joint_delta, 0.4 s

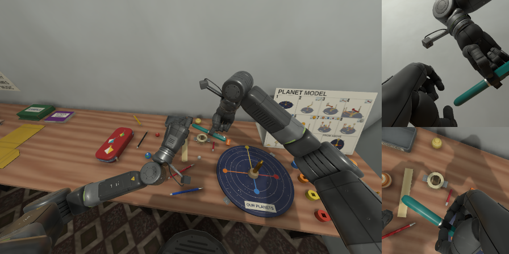R joints 78 16 -56 89 67 -107 80, 493 -9 163, -48 30 -82, 82 -17 -54, 5, tips 18 32 107, 18 60 108, 6 43 72, -10 40 64, -21 40 58. L joints 34 43 -58 126 -61 -45 86, 504 79 194, 92 -25 -30, -24 25 -94, 17, tips 17 -24 106, 17 -70 107, 6 -44 74, -10 -40 66, -22 -39 60. Torso joints 215. Head 9 38. Camera 138 14 554, 70 12 -70, 15 -99 -2

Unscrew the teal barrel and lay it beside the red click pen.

R500500500500500500500495t500504498i501495498m500500501r500500500l501500500 L515427471441477498508501t500500499i500500500m500500501r500500499l500500500
